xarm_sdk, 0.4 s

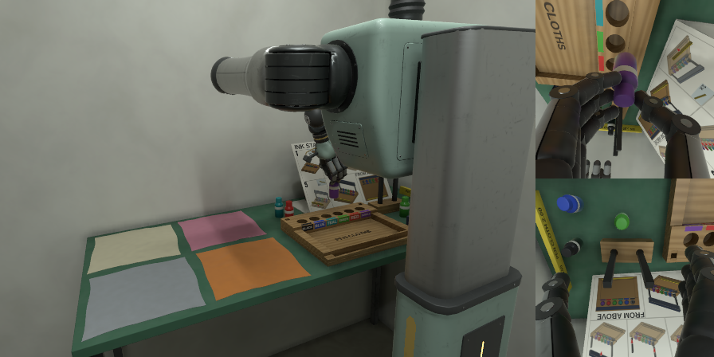R 428 -408 221, 0 0 -100, -1 100 0, 126, tips 0 -75 145, 23 74 147, 0 74 147, -23 74 147. L 465 -141 177, 2 -34 -94, 100 4 1, 19, tips 0 18 145, 23 -13 146, 0 -19 147, -23 -13 146. Base. Camera -478 554 490, 88 -41 -26, -43 -90 -3
right.set_servo_cartesian([427.6, -408.2, 220.9, 179.9, -0.1, -179.3])
right.set_gripper_position(850)
right.move_thumb(0.0, -75.4, 145.1)
right.move_index(23.0, 73.7, 146.7)
right.move_middle(0.0, 73.7, 146.7)
right.move_ring(-23.0, 73.7, 146.7)
left.set_servo_cartesian([465.0, -141.1, 176.8, 179.4, 19.7, 91.9])
left.set_gripper_position(131)
left.move_thumb(0.0, 18.4, 145.1)
left.move_index(23.0, -13.0, 146.0)
left.move_middle(0.0, -18.6, 147.2)
left.move_ring(-23.0, -12.9, 145.8)
base.move(0.0, 0.0, 0.0)

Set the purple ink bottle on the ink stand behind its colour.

right.move_thumb(0.0, -75.3, 145.1)
right.move_index(23.0, 73.6, 146.8)
right.move_middle(0.0, 73.6, 146.8)
right.move_ring(-23.0, 73.6, 146.8)
left.set_servo_cartesian([451.3, -211.3, 166.8, 179.7, 20.0, 89.9])
left.set_gripper_position(32)
left.move_thumb(0.0, 17.6, 144.2)
left.move_index(23.0, -14.3, 146.1)
left.move_middle(0.0, -14.1, 146.2)
left.move_ring(-23.0, -14.5, 146.1)
base.move(-0.1, 0.1, 0.0)
